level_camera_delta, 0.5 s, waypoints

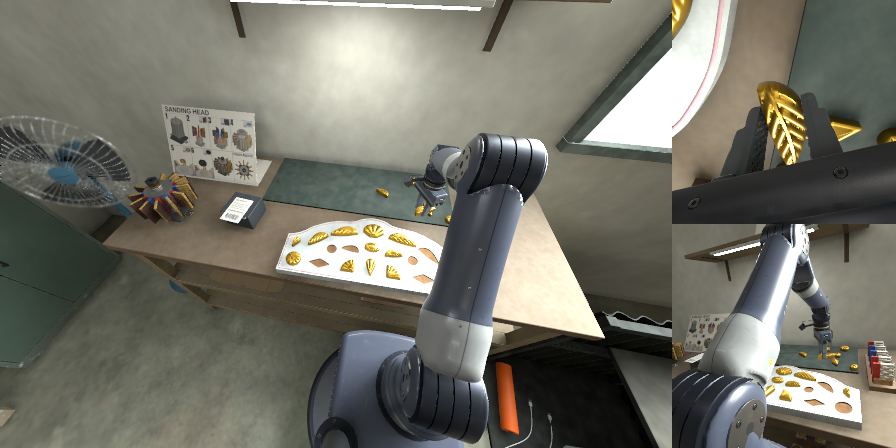R 317 620 552, 0 100 0, -29 0 96, 31. Base. Camera 707, 0 79 61, 100 0 0

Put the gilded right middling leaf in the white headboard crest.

R500497393500595500498
